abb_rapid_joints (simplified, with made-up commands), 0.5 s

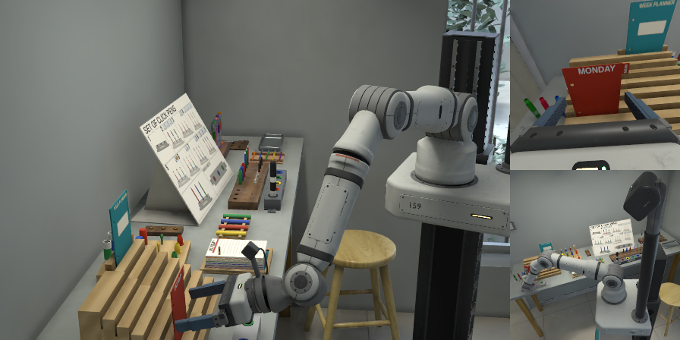R joints 10 72 70 76 -59 -38, 772 -313 879, 33 -90 -27, -94 -34 0, 110. Torso joints 554. Base. Camera 1723 303 1531, -85 -43 -32, -45 89 0
MoveAbsJ [9.9,72.2,70.2,75.8,-59.4,-37.9], v10, fine, tool0;
g_MoveTo 110.0;
Set_torso [554.5];
Set_base [0.0,0.0,0.0];

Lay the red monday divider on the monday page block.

MoveAbsJ [11.0,73.6,67.8,75.3,-58.4,-38.7], v40, fine, tool0;
Set_base [0.2,0.0,0.0];
